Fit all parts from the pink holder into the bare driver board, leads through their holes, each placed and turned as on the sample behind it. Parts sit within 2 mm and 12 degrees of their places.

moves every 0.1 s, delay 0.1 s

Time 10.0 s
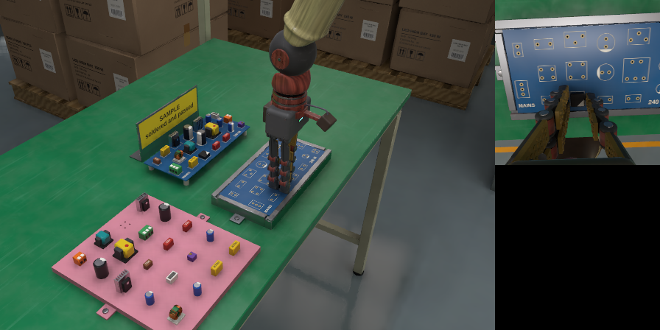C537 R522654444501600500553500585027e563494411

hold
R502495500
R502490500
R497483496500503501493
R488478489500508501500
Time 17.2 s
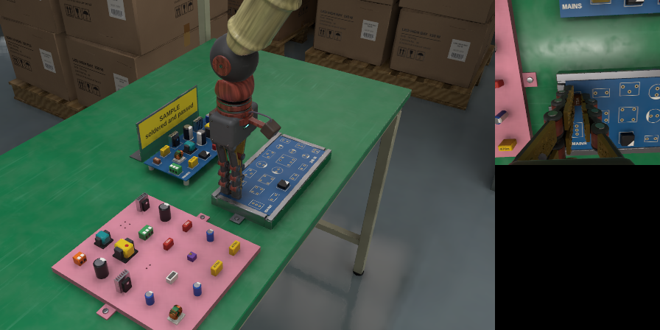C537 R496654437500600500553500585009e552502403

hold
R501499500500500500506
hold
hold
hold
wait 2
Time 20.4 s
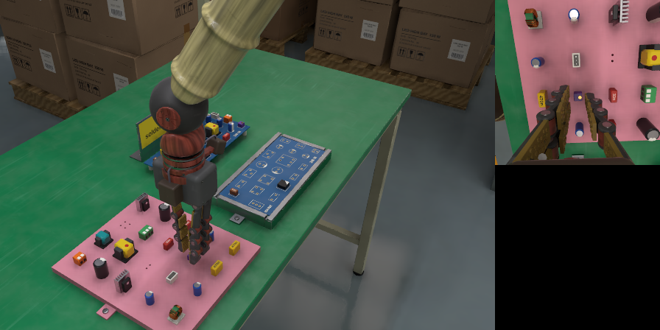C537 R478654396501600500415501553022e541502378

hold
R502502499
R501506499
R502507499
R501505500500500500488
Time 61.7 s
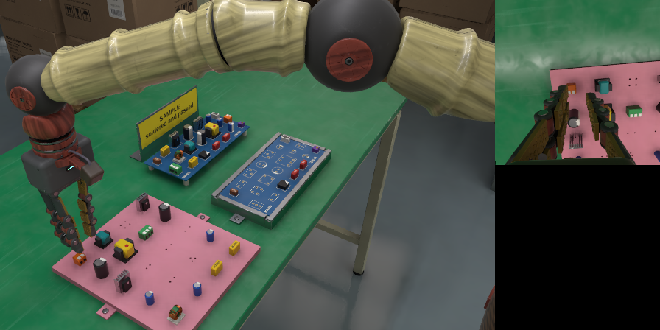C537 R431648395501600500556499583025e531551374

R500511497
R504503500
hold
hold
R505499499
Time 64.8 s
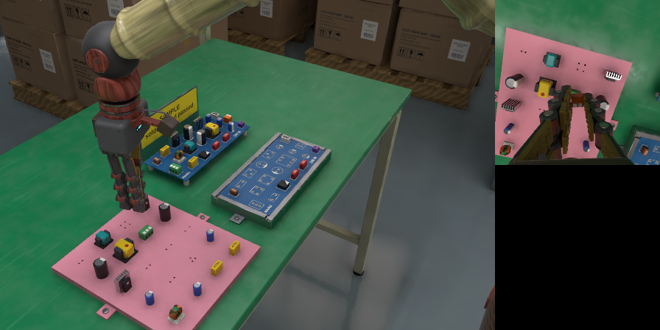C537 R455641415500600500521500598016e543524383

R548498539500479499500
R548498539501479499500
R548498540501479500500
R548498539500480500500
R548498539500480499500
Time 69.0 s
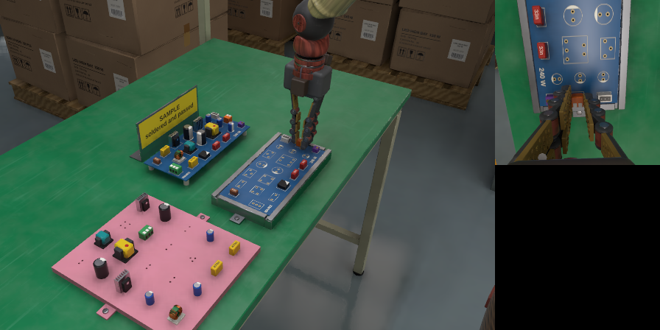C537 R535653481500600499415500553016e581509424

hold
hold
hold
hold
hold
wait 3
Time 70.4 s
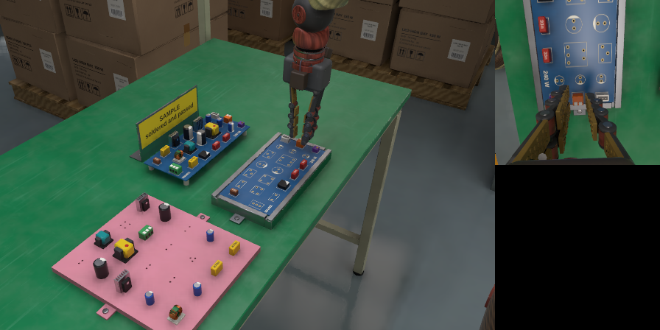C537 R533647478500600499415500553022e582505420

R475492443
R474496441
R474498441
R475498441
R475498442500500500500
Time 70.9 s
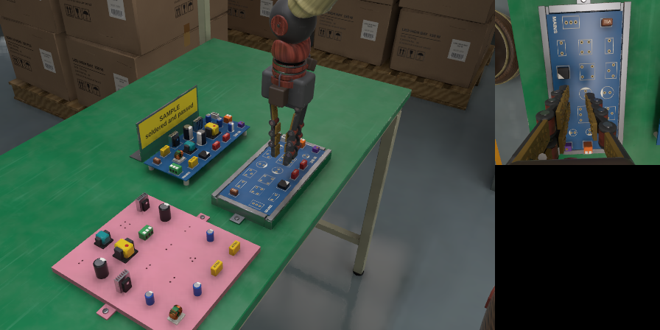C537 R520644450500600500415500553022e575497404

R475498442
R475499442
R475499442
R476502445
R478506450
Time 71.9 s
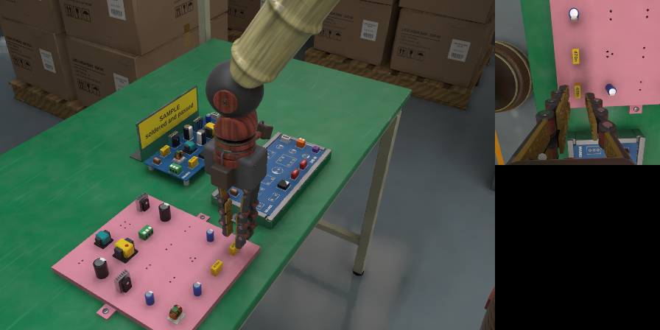C537 R498651401501600501415501553023e560499378

hold
hold
hold
hold
hold
hold
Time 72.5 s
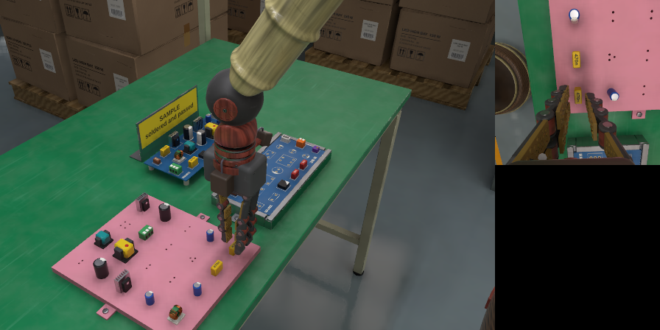C537 R497653400501600500415500553022e559501379

R501498501
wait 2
R502498500
hold
R502499500
R501503499
R501507499
R501508499
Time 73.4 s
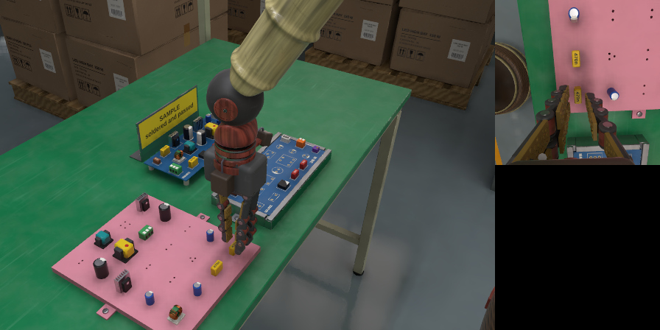C537 R498653401501600500415500553023e558501379

R501506500500500500486
R501503500
hold
hold
hold
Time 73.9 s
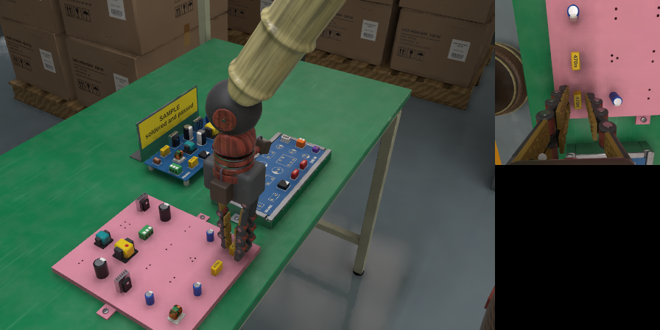C537 R497657400501600500415501553022e557503379

hold
hold
hold
R502497500
R502494500
R501490500
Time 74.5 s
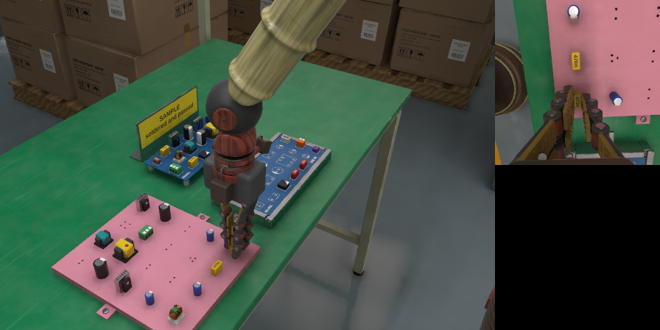C537 R497656400501600500415501553010e557503379

R501485500
R502480501
R502474510
R502471522
R502477540
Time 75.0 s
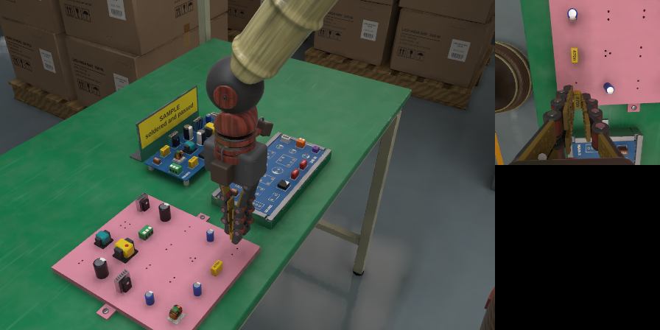C537 R498647403501600500415500553010e561498379

R504485554
R505494560499500500500
R504498560
R504503555
R504505548
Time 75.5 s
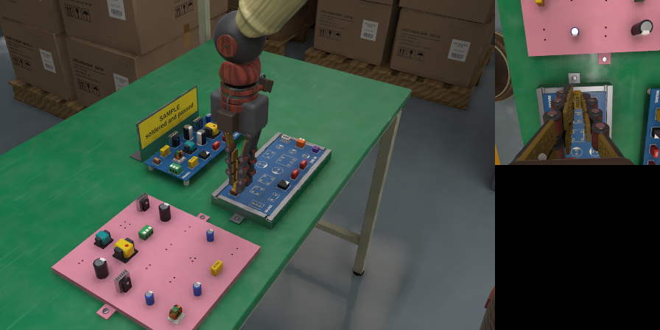C537 R499642431500600499415501553010e565500392

R504512535
R503516523
R502514511
R501509503
R501505499
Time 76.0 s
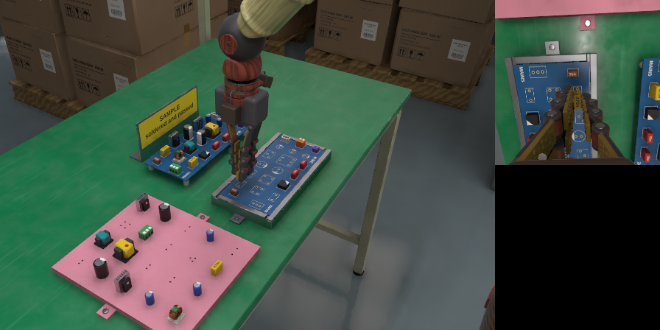C537 R500649445500600499415501553010e564508402

R502503499
hold
hold
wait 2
R501499500
R502501501
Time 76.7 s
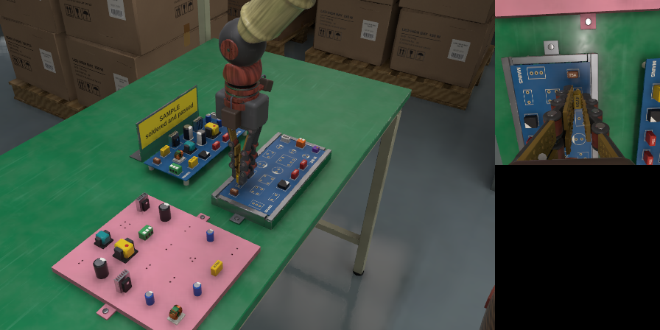C537 R500651445500600499415501553010e563509402

R502502501
R501502500
R501501499
R501501499
R501501500
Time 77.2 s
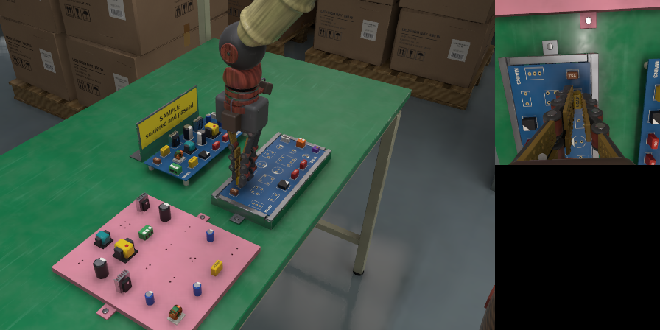C537 R500653445500600499415501553010e563510403

R502501500
R502500500
hold
hold
R501499500500500500506
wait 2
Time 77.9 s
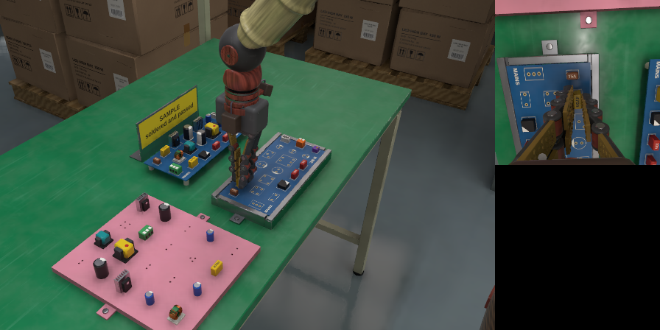C537 R500653445501600499415501553010e562511403

hold
hold
hold
R502496500
R502494500
R501490500
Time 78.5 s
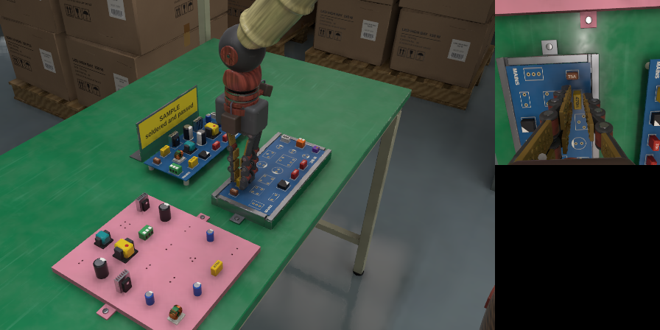C537 R500654445501600499415501553017e562511403

R501486500
R500481493500500500503
R499478482
R495479466
R493485452
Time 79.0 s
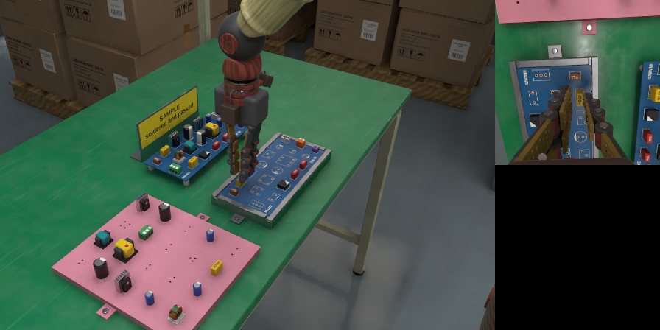C537 R499646442500600499415501553017e564505400

R492492442
R491496440
R491498441
R491500442
R492503444
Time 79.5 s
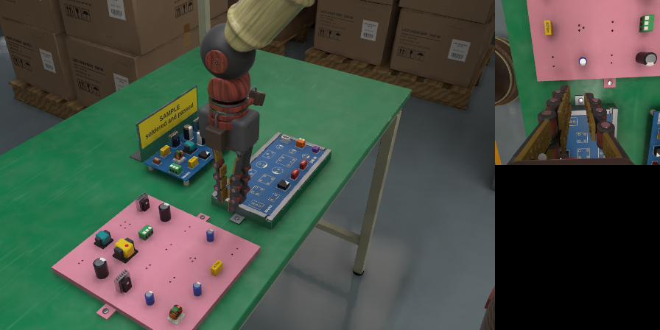C537 R494643413501600500415500553020e562499384

R493506449
R495512460
R497518473
R499518485500500500500
R500512495
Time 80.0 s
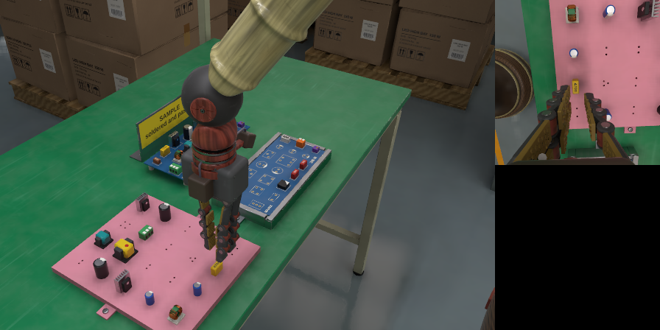C537 R490648390501600500415501553020e557500372

R501505499
R502501500
hold
R501498500
Re492503503
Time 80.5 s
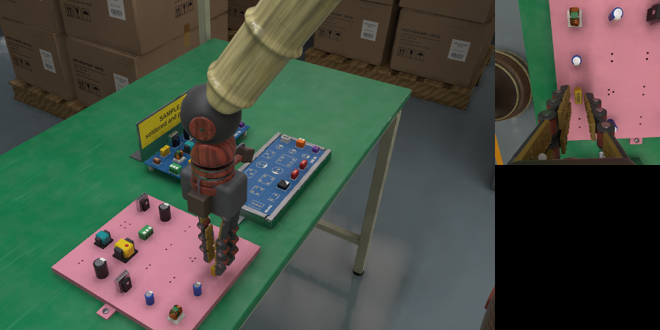C537 R490652388501600501415501553020e555503371

hold
hold
hold
hold
R502503500
R502508501
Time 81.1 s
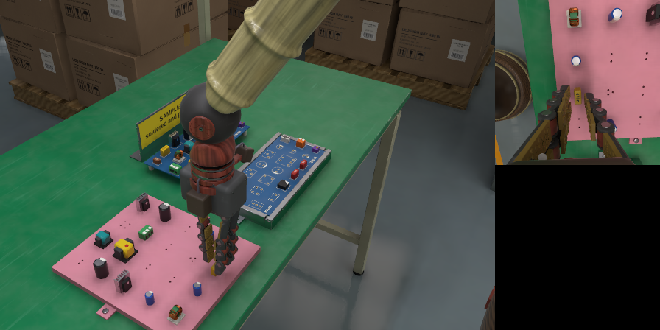C537 R490652388501600501415501553020e555502371

R502510501
R501506500
R501502500
hold
hold
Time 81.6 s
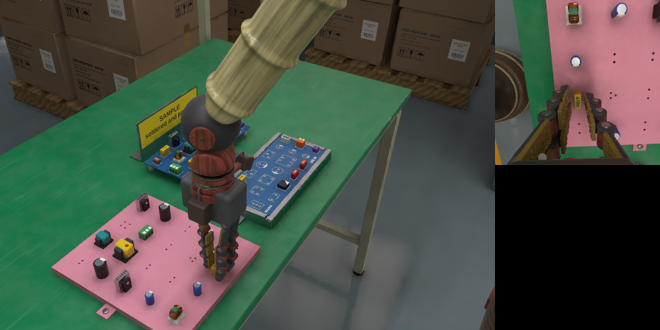C537 R490656389501600501415501553020e553505372

R502498500499500500489
hold
R501498500500500500500
hold
hold
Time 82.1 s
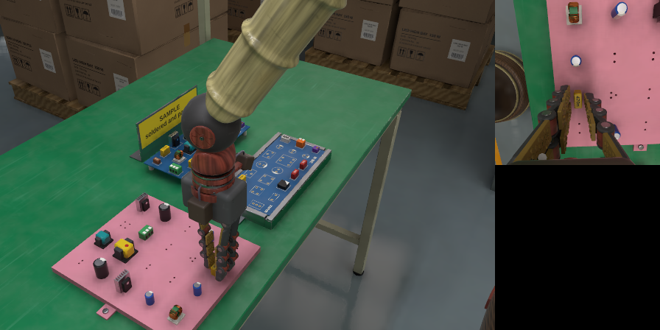C537 R490656389501600500415501553019e553505372

hold
hold
R501494500
R502488501500500500497
R505477506
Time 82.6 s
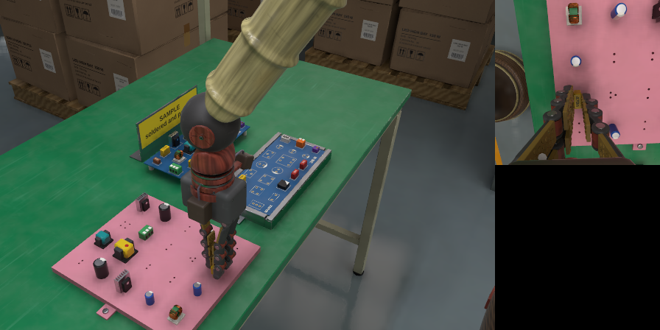C537 R490655389501600500415501553010e554505372

R510469514
R517470528
R524477542
R529486549
R530493551500500500500
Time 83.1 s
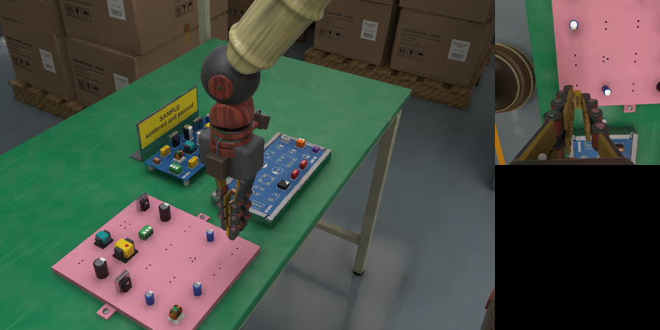C537 R498643402501600500415501553010e562496377

R531498550
R530501549
R527503546
R524506541
R518511531
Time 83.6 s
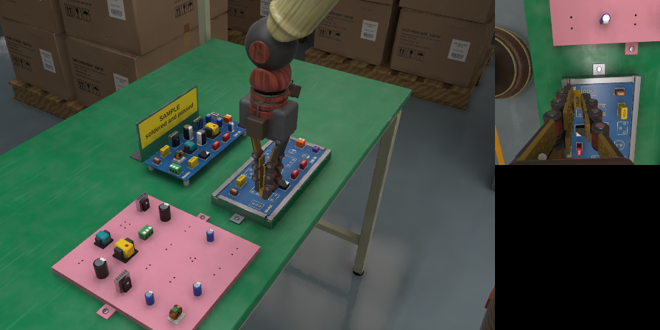C537 R513644427501600499415501553010e571495391

R513515520
R507514509
R503509503
R501503500
R502500500500500501500
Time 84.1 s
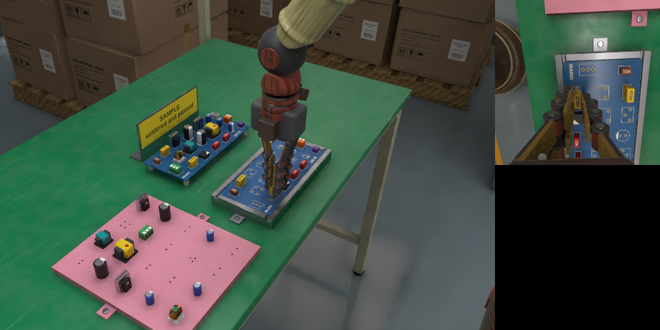C537 R517650435501600500415501553010e571499398

hold
hold
R501499500
R501500499
R501502499
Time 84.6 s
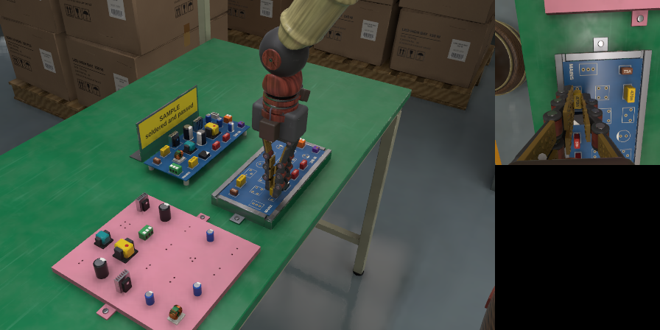C537 R517651435500600499415500553010e571499398

R502502499
R501502499
R501502500
R501502500
R501501500
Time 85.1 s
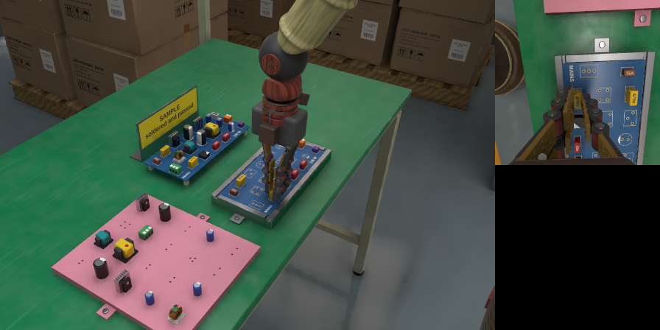C537 R517653435500600499415501553010e570500398

R501500500
R502500500
hold
hold
R501499500500500500506
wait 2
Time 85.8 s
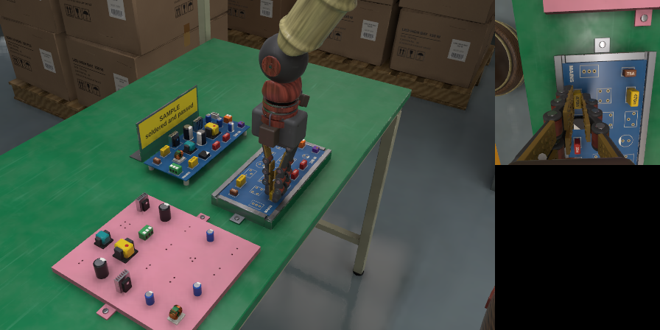C537 R517653435500600500415500553010e570501399

hold
hold
hold
R502497500
R502494500
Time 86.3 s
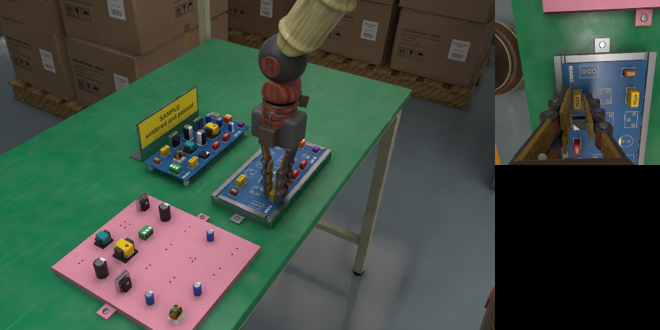C537 R517654435500600500415500553016e569501399

R502490500
R501486500
R497482496500502500506
R489478490500505500500
R478479480500510500500
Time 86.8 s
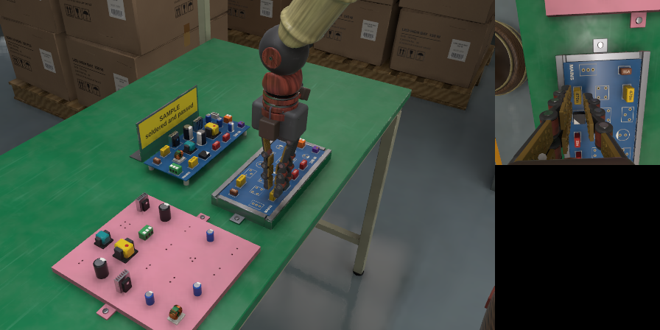C537 R516649434500600500416500554016e571498397

R468486471500515499500
R462493465500518499500
R460497463500520500500
R462501465500520501500
R466505469499518501500
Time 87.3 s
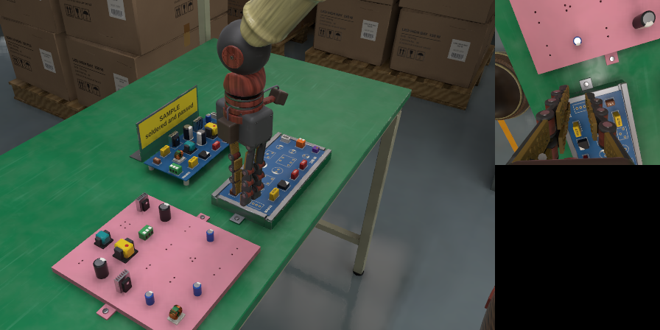C537 R499643419502600501433501575022e565498387

R473510476499515501500
R482515484500510500500
R491516491500506500500
R498511496
R501505500
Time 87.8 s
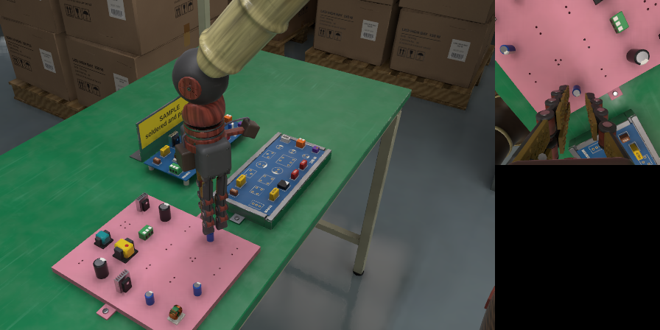C537 R486649408502600501453501588022e555506381

hold
hold
R501498500500500501500
hold
hold
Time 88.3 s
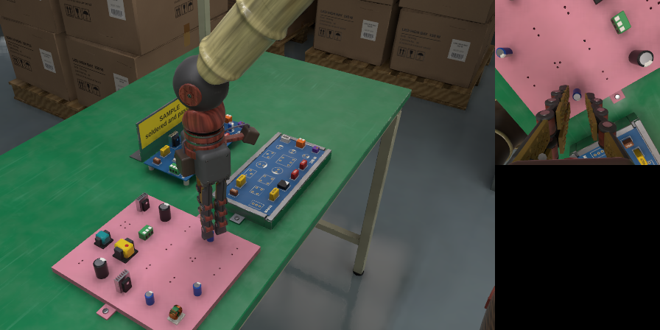C537 R486651408501600500453500588022e555507382

R501503500
R501507500
R502509499
R501506500500500500487
hold
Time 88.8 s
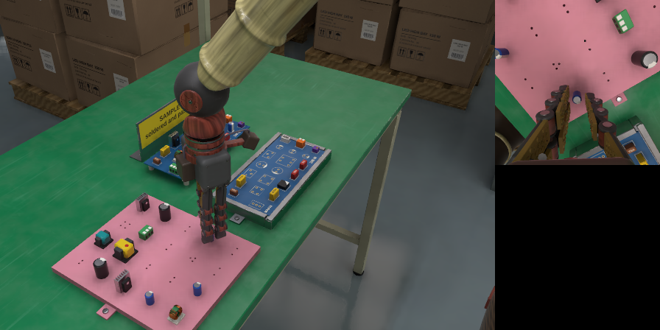C537 R486654408501600500453500588022e554509382

hold
hold
hold
hold
hold
